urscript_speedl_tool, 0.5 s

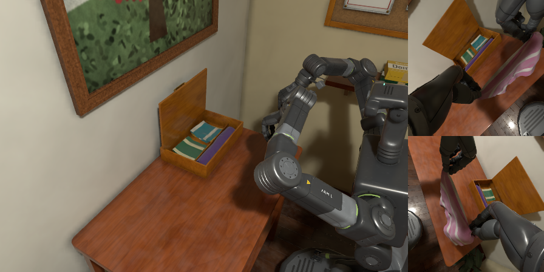R 358 710 1051, 14 99 2, -98 15 -12, 0, tips 10 41 124, 23 45 124, 2 51 128, -12 45 120, -28 49 109. L 272 710 889, 9 99 -10, 70 -14 -70, 0, tips 14 -41 125, 19 -53 126, 3 -51 126, -13 -47 121, -28 -49 110. Camera 982, 0 62 78, 100 0 0

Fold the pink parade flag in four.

speedl(in_tool([0.025, -0.029, 0.055, 0.05, -0.01, 0.00]), a=5) # right
rq_move(255) # right
set_thumb([0.000, 0.000, 0.000]) # right
set_index([0.000, 0.000, 0.000]) # right
set_middle([0.000, 0.000, 0.000]) # right
set_ring([0.000, 0.000, 0.000]) # right
set_little([0.000, 0.000, 0.000]) # right
speedl(in_tool([0.016, 0.046, 0.057, -0.05, 0.00, 0.00]), a=5) # left
rq_move(255) # left
set_thumb([0.000, 0.000, 0.000]) # left
set_index([0.000, 0.000, 0.000]) # left
set_middle([0.000, 0.000, 0.000]) # left
set_ring([0.000, 0.000, 0.000]) # left
set_little([0.000, 0.000, 0.000]) # left
